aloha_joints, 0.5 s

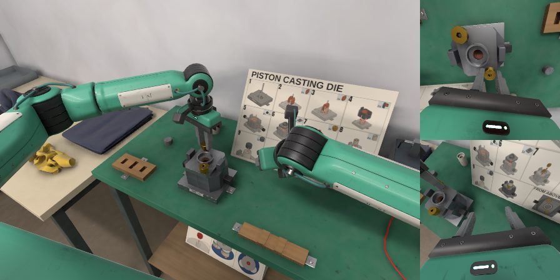R joints 76 52 -82 122 -131 63 52, 605 -150 152, 62 30 -73, 43 -90 0, 70. L joints 86 21 -87 79 -94 91 -148, 666 66 121, 0 0 -100, 45 89 0, 25. Torso joints 642. Base. Camera 89 -202 622, 73 32 -61, 34 -94 -9
[1.503, 0.358, -1.519, 1.380, -1.640, 1.587, -2.586, 0.23, 1.332, 0.901, -1.425, 2.138, -2.291, 1.096, 0.911, 0.64, 0.642, 0.000, 0.000, 0.000]

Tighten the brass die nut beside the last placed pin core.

[1.506, 0.359, -1.524, 1.380, -1.637, 1.585, -2.848, 0.32, 1.332, 0.901, -1.425, 2.138, -2.291, 1.096, 0.911, 0.64, 0.642, 0.000, 0.000, 0.000]
